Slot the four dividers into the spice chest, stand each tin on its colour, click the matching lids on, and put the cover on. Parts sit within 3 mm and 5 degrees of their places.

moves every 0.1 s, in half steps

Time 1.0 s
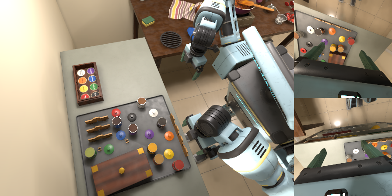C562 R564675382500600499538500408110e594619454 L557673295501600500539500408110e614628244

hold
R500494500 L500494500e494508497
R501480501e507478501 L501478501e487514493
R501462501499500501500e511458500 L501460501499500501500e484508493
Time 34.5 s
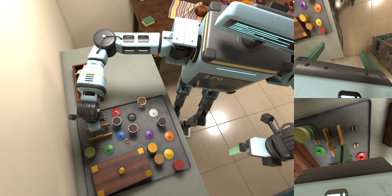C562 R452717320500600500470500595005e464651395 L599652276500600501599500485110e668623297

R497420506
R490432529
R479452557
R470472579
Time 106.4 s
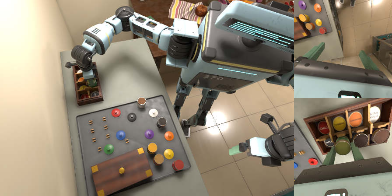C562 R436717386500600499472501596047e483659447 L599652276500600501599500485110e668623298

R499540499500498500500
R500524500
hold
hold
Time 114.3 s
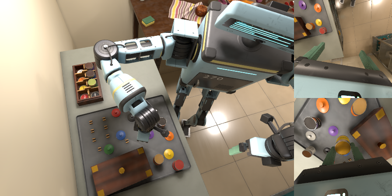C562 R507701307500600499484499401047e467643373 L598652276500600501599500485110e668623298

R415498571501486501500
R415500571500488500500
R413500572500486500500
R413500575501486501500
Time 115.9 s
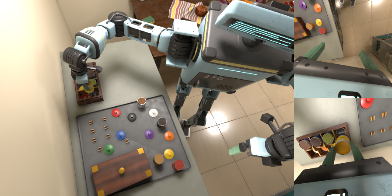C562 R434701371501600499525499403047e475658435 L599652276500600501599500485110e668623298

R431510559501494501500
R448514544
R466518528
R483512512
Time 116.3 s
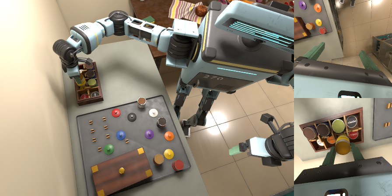C562 R422704381501600499528499404047e475657436 L599652276500600501599500485110e668623298

hold
hold
R501500499
R500502500
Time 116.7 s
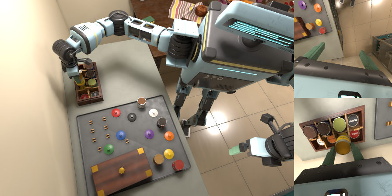C562 R422705381500600500528500404047e475657436 L599652276500600501599500485110e668623298

R497510500500498500500
R496522499
R497540497e500512497
R499556499499500501500
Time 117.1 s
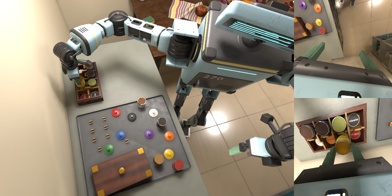C562 R421710381500600500529500404047e475658436 L599652276500600501599500485110e668623298

R500562500
R500556500
R500540500
R500524500
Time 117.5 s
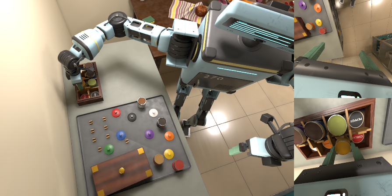C562 R421722381500600499528499404047e475659436 L599652276500600501599500485110e668623298

R500510500
hold
hold
R501504501499500499510
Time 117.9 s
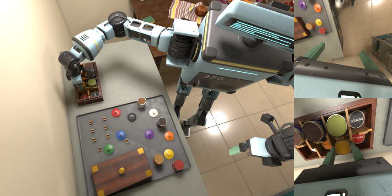C562 R421722381499600500529500404047e475659436 L599652276500600501599500485110e668623298

R501504501499500499503
R500500500
R499474499e503504503
R504448496e500502500
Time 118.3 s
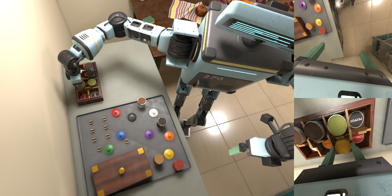C562 R421719381500600499529499404050e475659436 L599652276500600501599500485110e668623298

R526446478
R550456456500500500514
R567472440
R576488431e493498488
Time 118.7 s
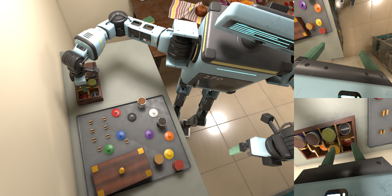C562 R432711371500600499528499404050e475658436 L599652276500600501599500485110e668623297

R580496429e488500478
R578498431e486498474
R580500429e482492464
R580500429e482492461
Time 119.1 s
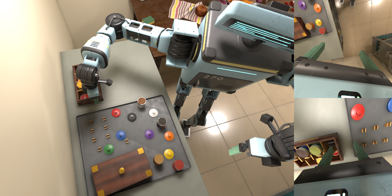C562 R449710355499600499528499404064e472658431 L599652276500600501599500485110e668623298

R578500428e479490453
R578504431501500499500
R578498428
R578500431
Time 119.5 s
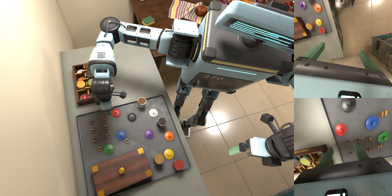C562 R466711340500600500528500404064e467654419 L599652276500600501599500485110e668623298

R580500429
R578500431
R578500431
R580500429
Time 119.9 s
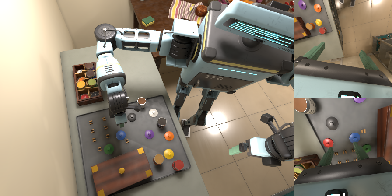C562 R483711325500600500528500404064e464649401 L599652276500600501599500485110e668623298

R580500429
R577500430e508474401
R577500430
R577498430
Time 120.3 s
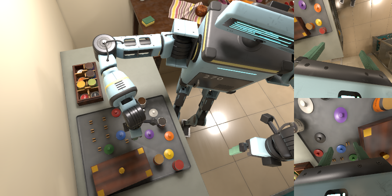C562 R500711309500600500528500404064e466644380 L599652276500600501599500485110e668623298

R580500429
R578502431
R580502429e542484405
R578504431
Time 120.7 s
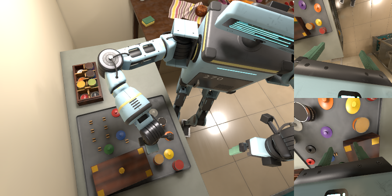C562 R515711296500600500528500404064e473641358 L599652276500600501599500485110e668623298

R571506435
R563510444
R547516459
R530518474
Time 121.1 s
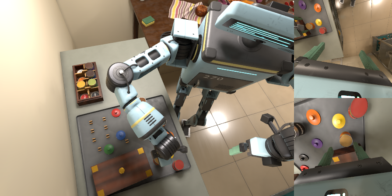C562 R529714283500600500528500404064e483641343 L599652276500600501599500485110e668623298

R515512487
hold
hold
hold
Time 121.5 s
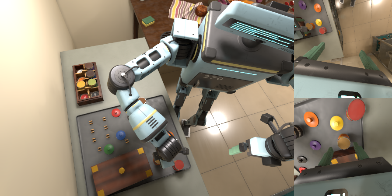C562 R531714282500600500528500404064e485642341 L599652276500600501599500485110e668623298

R497514497
R496528493
R497538494
R499536499
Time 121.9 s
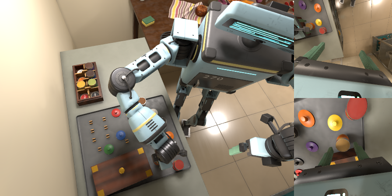C562 R530721281500600500528500404064e485644340 L599652276500600501599500485110e668623298

R500528503
R500516500500500500460
R500508500500500500460
R500504500500500500460
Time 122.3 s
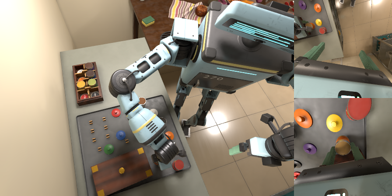C562 R530724281500600500528500404047e486647340 L599652276500600501599500485110e668623298

R500502500500500500490
R500502500500500500490
R500502500500500500490
Re500494500
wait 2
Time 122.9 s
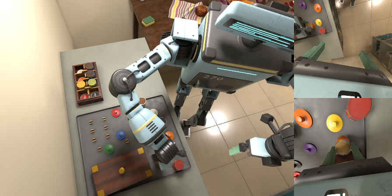C562 R530724281500600500528500404047e486646339 L599652276500600501599500485110e668623297

R500476500
R500448500
R499424499
R496420504
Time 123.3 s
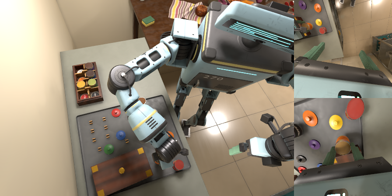C562 R530712281500600500528500404047e485642341 L599652276500600501599500485110e668623298

R478428521
R458442542e462474555
R437464561e451486572
R427480572e448500585
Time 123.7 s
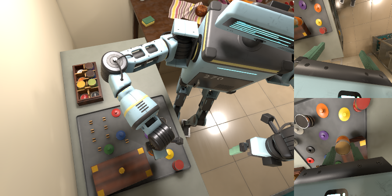C562 R520701291500600500528500404047e478637352 L599652276500600501599500485110e668623298

R423494579e449512592
R425494575e455512598
R425500575e462518599
R425498575
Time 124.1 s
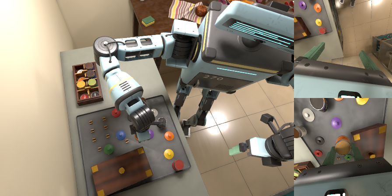C562 R503701308500600500529500404047e468640373 L599652276500600501599500485110e668623298

R423498576
R423500576
R423500576
R423500576
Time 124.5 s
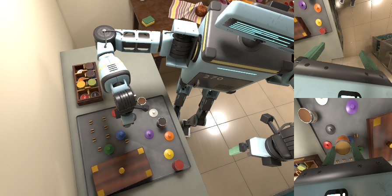C562 R487701325500600500529499404047e464646396 L599652276500600501599500485110e668623298

R423500576
R425500575
R425500575e521536586
R423498576e521536580
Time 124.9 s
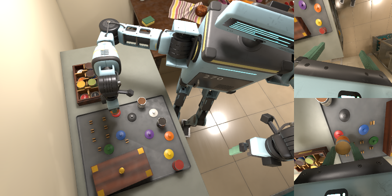C562 R470701341500600499529499404047e467654416 L599652276500600501599500485110e668623298

R425500575e524532571
R425500575e526524563
R425500575
R425500575e524500553
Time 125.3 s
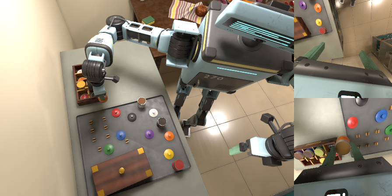C562 R454701358501600499529499404047e472659430 L599652276500600501599500485110e668623298

R423500576
R423498576e521490542
R423500576e520484538
R425500575e515484528
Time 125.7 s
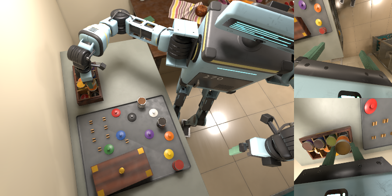C562 R438701374501600499529499404047e477657439 L599652276500600501599500485110e668623298

R425500575e510494518
R426502573e507498512
R431504567e504498507
R438510560
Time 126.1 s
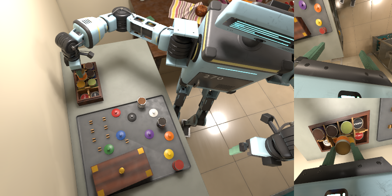C562 R424702388501600499529499404047e478656442 L599652276500600501599500485110e668623298

R452516545
R470518529
R485512513
hold
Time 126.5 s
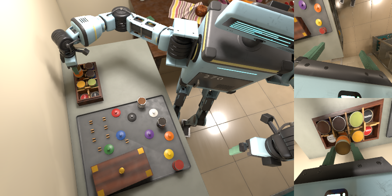C562 R416705396500600499529499404047e478656442 L599652276500600501599500485110e668623298

hold
hold
hold
R501508501e501508501
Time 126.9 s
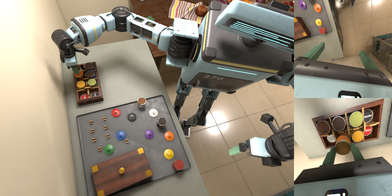C562 R416705396500600499529499404047e478655442 L599652276500600501599500485110e668623298

R501522501500502500500e503510503
R501540501e503510503
R501554499e503514500
R501560499e501514499
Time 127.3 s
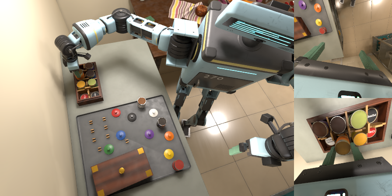C562 R417715396500600500528500404047e479658442 L599652276500600501599500485110e668623298

R500556500e500512497
R500540500e503512500
R501526501e503510500
Re500502500
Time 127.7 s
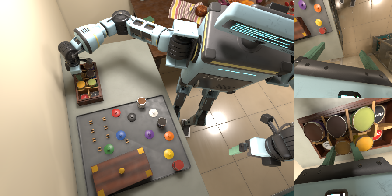C562 R417722396500600500528500404047e479661441 L599652276500600501599500485110e668624297

R500504500
hold
hold
R500504500499500499510
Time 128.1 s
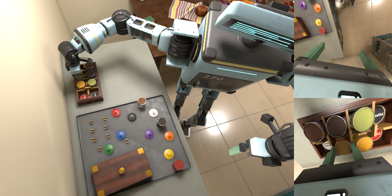C562 R417722396500600499528500404047e479660441 L599652276500600501599500485110e668623297

R500504500499500499503
R500498500
R500472500
R504450496
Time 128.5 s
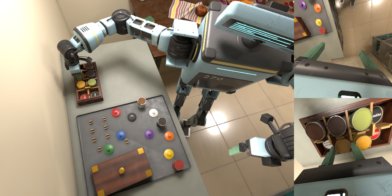C562 R417719396500600499528499404050e479660442 L599652276500600501599500485110e668623297

R526448478
R550458456500500500514e504500507
R566474441e506502508
R576486434e500502500
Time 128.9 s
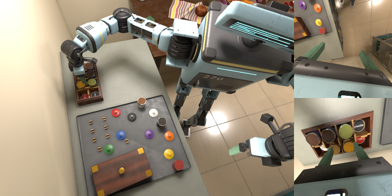C562 R428711385500600499528499404064e480658443 L599652276500600501599500485110e668623298

R581494431e496502493
R580500429e491502486
R581500428e488496483
R581500431500500500500e485496478
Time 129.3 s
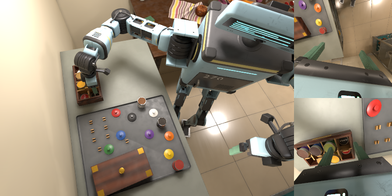C562 R446711370500600499528499404064e478658441 L599652276500600501599500485110e668623298

R583500429e481500468
R580500429
R580500429
R580500429
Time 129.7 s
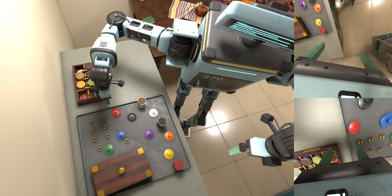C562 R463711355499600500528500404064e473657433 L599652276500600501599500485110e668623298

R580500429
R583500429e471486429
R581500431e473486423
R580500429e477480413
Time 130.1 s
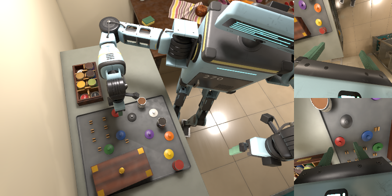C562 R481710339500600500528500404064e467653418 L599652276500600501599500485110e668623298

R578502431e481480409
R578500431e487478403
R578500431e494476398
R580498429e501476394
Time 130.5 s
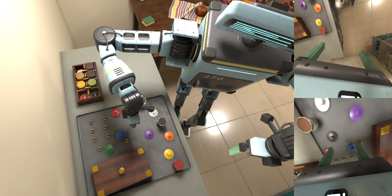C562 R498710324499600500528500404064e464648396 L599652276500600501599500485110e668623298

R581500431e509476391
R581502431e518476390
R580498429
R580498429
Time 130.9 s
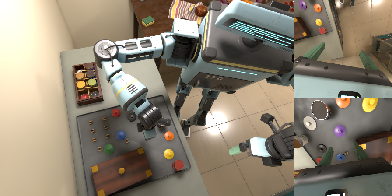C562 R515710309499600500527500404064e468643372 L599652276500600501599500485110e668623298

R580502429
R580500429
R581500431e554488408
R581500431e561488412
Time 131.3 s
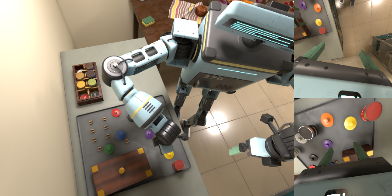C562 R532711294500600500528500404064e478641350 L599652276500600501599500485110e668623298

R580500429e567494417
R580502429e570500423
R574508435e569506433
R563512444e562510446
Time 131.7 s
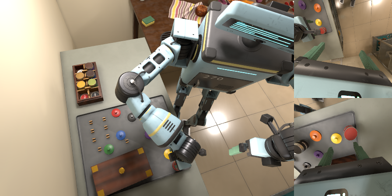C562 R549711279499600500527500404064e493641333 L599652276500600501599500485110e668623298

R548514457499500499500e547510462
R532520475e532512475
R515512487
R503502494
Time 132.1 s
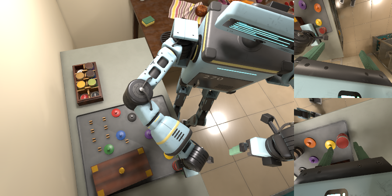C562 R555714274500600500527500404064e501643327 L599652276500600501599500485110e668623298

hold
hold
R499514501
R499528504
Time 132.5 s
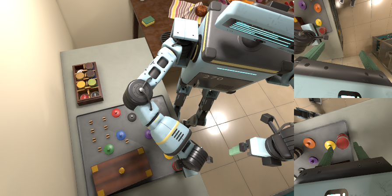C562 R554716274500600500528500404064e501643327 L599652276500600501599500485110e668623298

R499538504
R501538501
R500530500
R500516500500500500460
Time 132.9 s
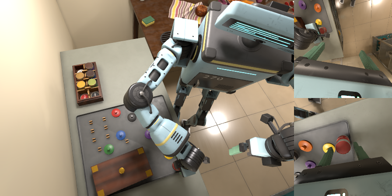C562 R554723274500600500528500404063e501647326 L599652276500600501599500485110e668623298

R500506500500500500460
R500504500500500500460
R500502500500500500490
R500502500500500500490
R500502500500500500490
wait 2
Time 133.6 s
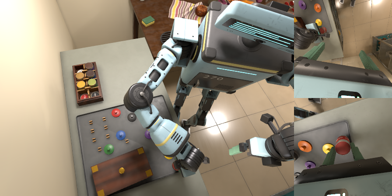C562 R555724274500600500528500404046e501648326 L599652276500600501599500485110e668623298

hold
R500472500
R497440500
R486416506
